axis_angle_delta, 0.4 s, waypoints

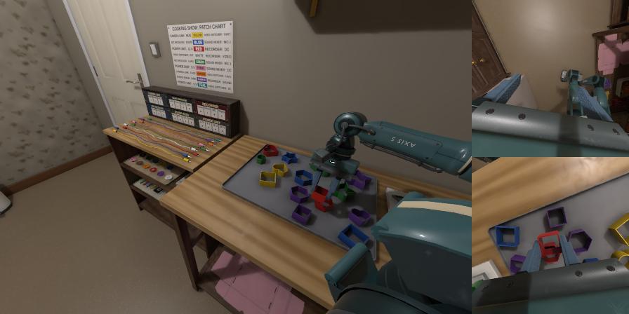R 292 -469 99, -5 21 -98, 96 28 1, 35. L 332 434 296, 0 0 -100, 0 -100 0, 110. Base. Head -32 33. Camera 105 -47 472, 71 -44 -55, -53 -85 0

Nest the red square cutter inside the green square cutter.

right position: -11.4 -9.3 -0.2; rotation: 0.02 0.00 1.00 4.7; gripper: 2.6
left position: 0.0 0.0 0.0
base: 0.0 0.0 0.0
